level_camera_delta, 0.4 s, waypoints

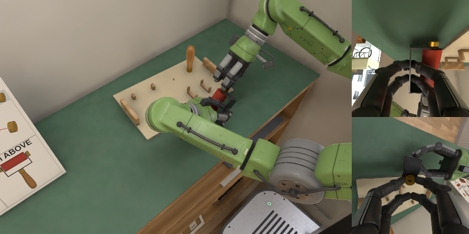R 149 597 583, -49 81 -33, -51 -57 -65, 18, tips 18 -18 146, 18 17 146, -18 6 142, -18 -5 142. L 147 649 507, 66 57 48, -58 -1 81, 0, tips 18 5 146, 18 -7 145, -18 -7 146, -18 6 146. Base. Camera 712, 1 80 60, 100 -1 0

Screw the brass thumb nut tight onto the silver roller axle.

R502501502495509496485t500517493i500477489m500489495r500511494 L500501500500500499500t500478487i501533478m501536474r501467478 B500500500
